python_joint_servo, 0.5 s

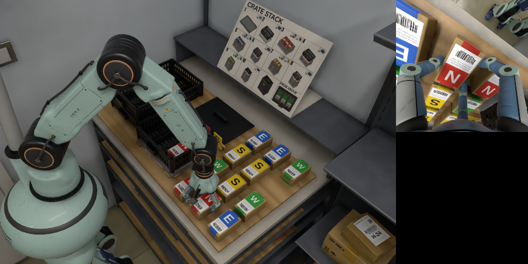R joints 40 34 114 7 28 -137, 338 -292 55, 0 0 -100, -1 100 0, 66, tips 0 -45 147, 32 22 146, -32 22 146. Torso joints 312. Base. Camera -105 -831 1091, 43 55 -71, 79 -62 0
arm.servo_j([0.700, 0.589, 1.994, 0.127, 0.494, -2.387])
arm.gripper.move(0.066)
arm.move_thumb(0.000, -0.045, 0.147)
arm.move_index(0.032, 0.022, 0.146)
arm.move_middle(-0.032, 0.022, 0.146)
torso.move(0.312)
base.move(0.000, 0.000, 0.000)

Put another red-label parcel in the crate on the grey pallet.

arm.servo_j([0.608, 0.427, 2.055, 0.145, 0.617, -2.312])
arm.gripper.move(0.049)
arm.move_thumb(0.000, -0.029, 0.144)
arm.move_index(0.026, 0.009, 0.144)
arm.move_middle(-0.028, 0.010, 0.144)
